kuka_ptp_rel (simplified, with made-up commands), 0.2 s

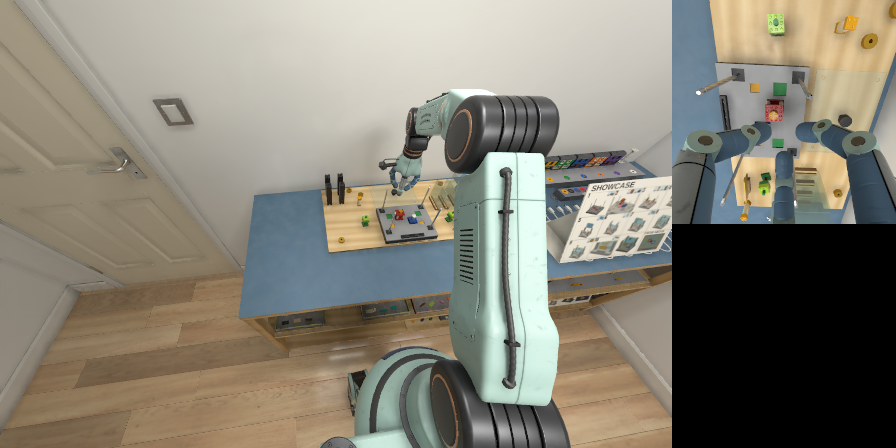R joints 11 45 73 1 58 16, 603 -112 188, 0 0 -100, 89 -46 0, 27, tips 0 -22 145, 19 11 145, -17 10 145. Torso joints 321. Base. Head -7 53. Camera 41 200 765, 60 -8 -80, -13 -99 0

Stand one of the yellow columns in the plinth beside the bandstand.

PTP_REL {A1 -3.63, A2 3.30, A3 -7.75, A4 -0.28, A5 4.30, A6 -3.73}
GRIP(30.4)
SET_thumb({thumb_x 0.0, thumb_y -3.8, thumb_z 2.5})
SET_index({index_x 4.7, index_y 2.8, index_z 2.8})
SET_middle({middle_x -6.1, middle_y 3.8, middle_z 2.8})
